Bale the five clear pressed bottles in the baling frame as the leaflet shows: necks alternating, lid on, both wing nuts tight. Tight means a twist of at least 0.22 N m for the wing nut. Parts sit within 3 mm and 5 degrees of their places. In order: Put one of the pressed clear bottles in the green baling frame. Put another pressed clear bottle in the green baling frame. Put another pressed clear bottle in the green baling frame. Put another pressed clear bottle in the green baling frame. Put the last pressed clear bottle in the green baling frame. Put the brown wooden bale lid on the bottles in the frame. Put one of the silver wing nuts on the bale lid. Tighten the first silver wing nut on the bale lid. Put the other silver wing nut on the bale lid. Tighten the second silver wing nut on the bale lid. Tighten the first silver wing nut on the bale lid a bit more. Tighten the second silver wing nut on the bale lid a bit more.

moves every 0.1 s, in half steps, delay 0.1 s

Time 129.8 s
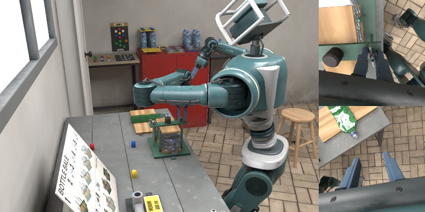C521 R544622683454588509516498599044e640599682 L523647586500600501600500490016e483591522

L500500500500506500500
L500500500500528500500
L500500500500550500500
L500500500500540500500
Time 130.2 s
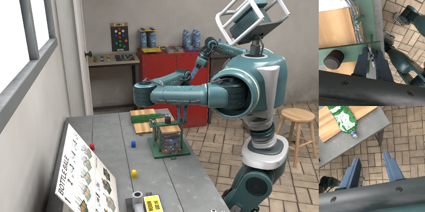C521 R544622683454588509516498599044e640599682 L523647586500600500598500478016e483591522

L500500500500518500500
hold
hold
hold
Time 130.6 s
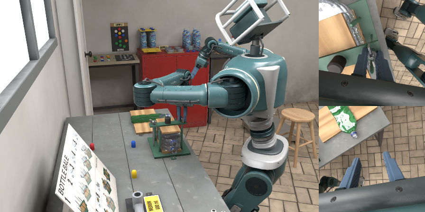C521 R544622683454588509516498599044e640599682 L523647586500600500594500466016e483591522

hold
hold
L500500500500522500500
L500500500500540500500
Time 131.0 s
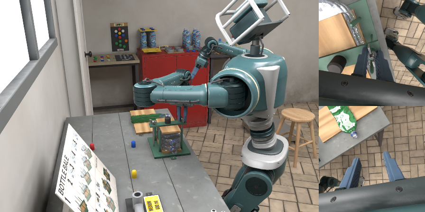C521 R544621683454588509516498599044e640599682 L523647586500600500593500464016e483591522

L500500500500532500500
hold
hold
hold
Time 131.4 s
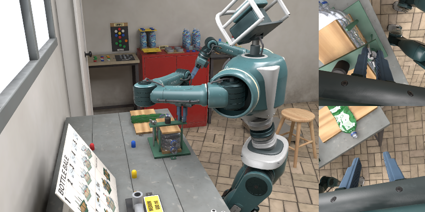C521 R544622683454588509516498599044e640599682 L523647586500600500586500449016e483591522

L500500500500528500500
L500500500500552500500
L500500500500542500500
L500500500500520500500
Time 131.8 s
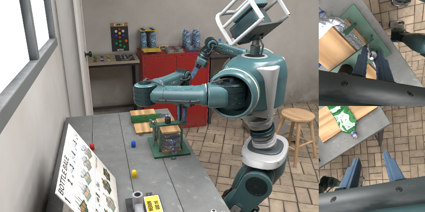C521 R545622683454588509516498599044e640599682 L523647586500600500573501432017e483591522

hold
hold
L500500500500506500523
hold
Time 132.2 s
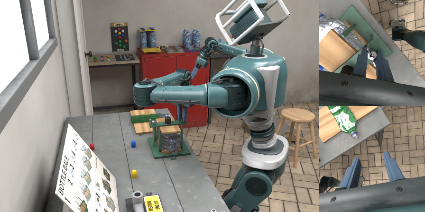C521 R544621683454588509516498599044e640599682 L523647586500600500572501430018e483591522

hold
hold
L500496500
L500474500
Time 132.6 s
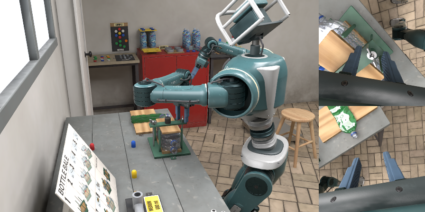C521 R544622683454588509516498599044e640599682 L523647586500600500570501429040e483591522

L497450500500498500500
L486450497500486500500e499468490
L475466497500472500500e499472484
L468484495500464500500e498488480
